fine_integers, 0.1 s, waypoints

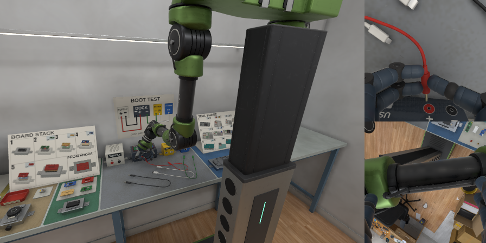R 169 -383 1563, -20 37 -91, 40 -82 -42, 126, tips 0 -75 146, 12 74 147, -12 74 147. L 442 338 895, 1 0 -100, -1 100 0, 3, tips 0 11 128, 12 -10 131, -12 -9 130. Base. Camera -509 480 1525, 87 -36 -35, -37 -93 2
16911,-38257,156310,-26489,-6125,1571,12610,0,-7487,14558,1152,7367,14672,-1151,7367,14672,44177,33837,89540,-214,31346,-77,336,0,1096,12842,1152,-1000,13085,-1151,-902,13031,0,0,0

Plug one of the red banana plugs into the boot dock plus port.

16920,-38299,156296,-26510,-6135,1605,12610,0,-7483,14560,1151,7360,14675,-1151,7360,14675,45425,35298,87707,363,31254,61,0,0,363,12451,1151,-389,12718,-1151,-297,12722,30,-27,0
